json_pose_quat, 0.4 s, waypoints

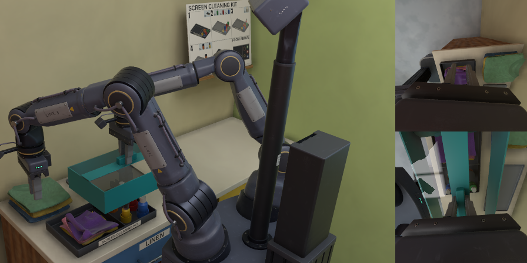R 402 148 204, 0 0 -100, 100 1 0, 18. L 421 439 191, 0 0 -100, 99 -17 0, 24. Base. Camera -550 879 854, 61 -68 -41, -72 -69 7
{"right": {"position": [0.402, 0.148, 0.204], "rotation": [0.002, 0.702, 0.712, 0.000], "gripper": 0.018}, "left": {"position": [0.421, 0.439, 0.191], "rotation": [0.001, 0.764, 0.645, -0.001], "gripper": 0.024}, "base": [0.000, 0.000, 0.000]}

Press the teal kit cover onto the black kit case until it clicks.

{"right": {"position": [0.402, 0.146, 0.205], "rotation": [0.002, 0.703, 0.712, 0.001], "gripper": 0.000}, "left": {"position": [0.421, 0.437, 0.192], "rotation": [0.000, 0.764, 0.645, -0.001]}, "base": [0.000, 0.031, 0.000]}
